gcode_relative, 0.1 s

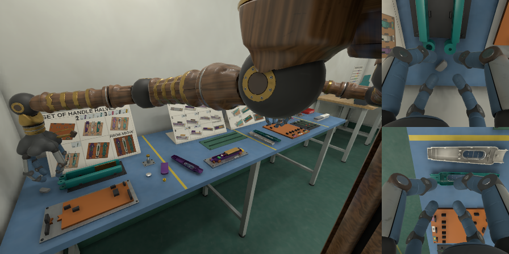R 610 -451 929, 0 0 -100, 80 -60 0, 48, tips 0 -34 179, 34 0 179, 0 34 179, -34 0 179. L 626 776 888, -1 -1 -100, -56 -83 2, 47, tips 0 34 179, 35 0 179, 0 -33 179, -35 0 179. Base. Camera -125 494 1339, 84 -38 -39, -40 -91 2

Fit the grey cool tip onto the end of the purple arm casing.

T1 G91 G1 X0.0 Y0.0 Z0.0 A0.0 B0.0 C0.0 S48.2
T2 G91 G1 X1.8 Y6.5 Z-1.5 A-0.1 B0.1 C0.4 S47.2
